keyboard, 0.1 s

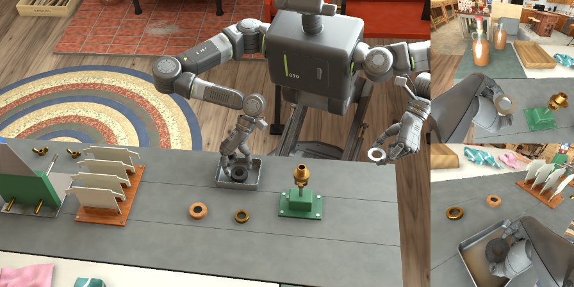R -60 1298 1055, 13 93 -35, -94 0 -35, 38, tips 15 9 125, 14 81 126, 6 45 64, -10 43 57, -22 42 52. L 336 1097 918, -67 74 -1, 0 0 100, 26, tips 15 -19 124, 16 -75 125, 6 -45 62, -10 -43 56, -22 -42 51. Camera 1329, -8 74 67, 99 10 0

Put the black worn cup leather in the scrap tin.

R> a2 r16 s2 z15 thumb 0 -5 0 index 0 6 0 middle 0 0 3 ring 0 -2 2 little 0 -1 2 L> x15
